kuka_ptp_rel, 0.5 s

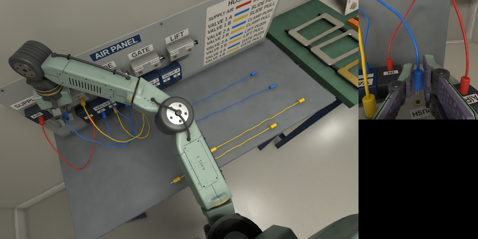R joints 10 111 -75 57 110 -98 55, 797 289 229, 3 31 -95, 1 95 31, 13. Torso joints 601. Base. Camera 338 38 753, 42 -15 -89, -48 -88 -8

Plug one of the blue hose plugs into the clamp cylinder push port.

PTP_REL {A1 -1.46, A2 -0.20, A3 -0.17, A4 -3.45, A5 -0.32, A6 -0.73, A7 -2.40}
GRIP(0.0)
